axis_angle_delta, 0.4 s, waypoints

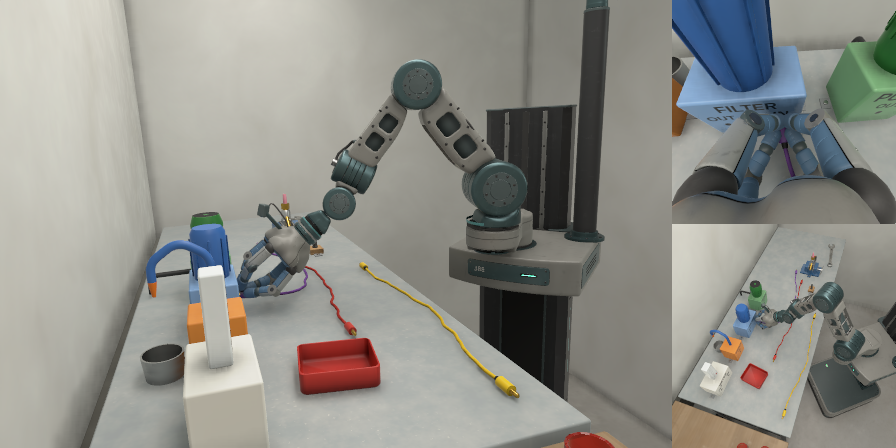R 563 -379 58, 58 -55 -60, -79 -22 -57, 4, tips 0 -8 158, 10 0 158, 0 14 156, -18 0 156. Base. Camera 1236 364 391, -79 -58 -21, -58 81 -6

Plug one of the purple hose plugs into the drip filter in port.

position: -0.1 0.0 -0.3; rotation: -0.70 -0.68 0.23 0.6; gripper: 0.0; thumb: 0.0 1.2 -0.6; index: -1.6 0.0 -0.9; middle: 0.0 -1.3 -0.6; ring: 1.4 0.0 -0.6
base: 0.0 0.0 0.0
